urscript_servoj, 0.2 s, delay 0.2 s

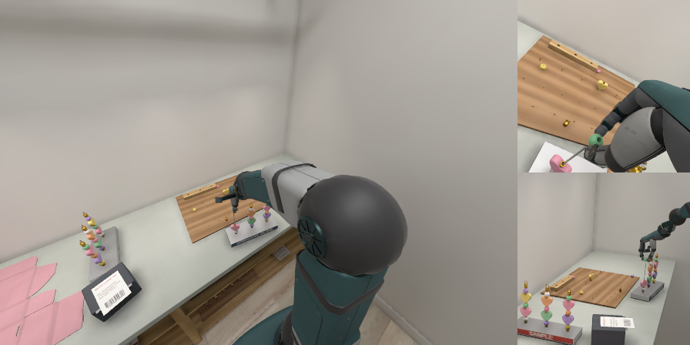R joints 1 -1 127 17 12, 518 10 191, 2 12 -99, 98 -18 0, 6, tips 15 31 125, 16 60 125, 6 44 66. Torso joints 568. Base. Camera 19 135 717, 74 -35 -57, -43 -90 0
servoj([0.0261, -0.0258, 2.2154, 0.2976, 0.2007])
rq_move(240)
set_thumb([0.015, 0.031, 0.125])
set_index([0.016, 0.060, 0.125])
set_middle([0.006, 0.044, 0.066])
set_torso([0.568])
set_base([0.000, 0.000, 0.0000])

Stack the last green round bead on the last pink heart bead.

servoj([0.0134, -0.0192, 2.2445, 0.2621, 0.2009])
rq_move(255)
set_thumb([0.016, 0.037, 0.123])
set_index([0.017, 0.056, 0.124])
